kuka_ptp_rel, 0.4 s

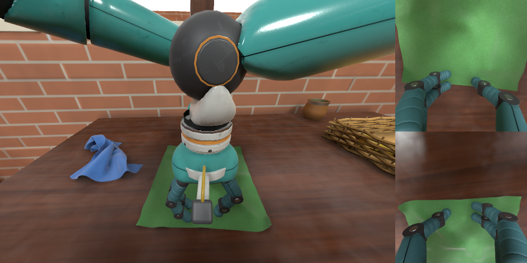R joints 85 33 -87 110 75 -77 9, 340 -10 23, 0 0 -100, 3 100 0, 37, tips 0 -28 146, 12 26 147, -12 26 147. L joints 91 17 -87 54 92 -73 -37, 538 -20 25, 0 -2 -100, 3 100 -2, 37, tips 0 27 146, 12 -26 147, -12 -26 147. Torso joints 479. Base. Head 0 29. Camera 199 0 260, 88 0 -48, 0 -100 0

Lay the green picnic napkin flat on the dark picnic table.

R: PTP_REL {A1 -0.22, A2 -0.28, A3 -0.22, A4 -0.23, A5 -0.42, A6 0.13, A7 0.20}
R: GRIP(36.9)
L: PTP_REL {A1 -0.25, A2 -0.19, A3 -0.03, A4 -0.26, A5 -0.05, A6 0.10, A7 -0.27}
L: GRIP(36.9)
